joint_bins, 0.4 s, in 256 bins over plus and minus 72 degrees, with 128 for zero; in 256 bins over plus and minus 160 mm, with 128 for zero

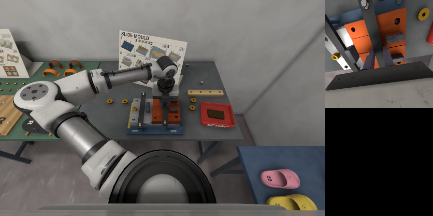R joints -61 96 92 126 -93 -84 115, 633 -13 92, 1 0 -100, 0 -100 0, 24. Torso joints 648. Base. Head 0 54. Camera 243 0 609, 58 0 -81, 0 -100 0

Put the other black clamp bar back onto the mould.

128 128 128 128 128 128 128 85 128 128 128 128 128 128
